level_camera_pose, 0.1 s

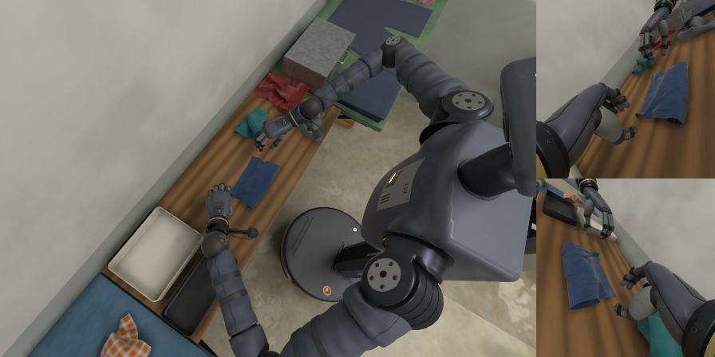R 47 807 461, -33 92 -19, -87 -38 -33, 37, tips 15 21 124, 24 73 126, 6 73 125, -10 41 66, -21 39 59. L -87 808 247, 2 93 38, 10 37 -92, 38, tips 14 -21 124, 21 -74 125, 4 -73 125, -13 -74 121, -28 -76 110. Base. Camera 876, 6 92 38, 100 -7 0
R512702365467592481413462467037t500500500i500500500m500500500r500500500l500500500 L478702312502593538510537408038t500500500i500500500m500500500r500500500l500500500 B500500500

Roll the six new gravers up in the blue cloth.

R512700363473595482408469476045t500496500i500504500m500504500l499500500 L481700312504595532520531407045t501504500i500496500m500496500r500496500l500496500
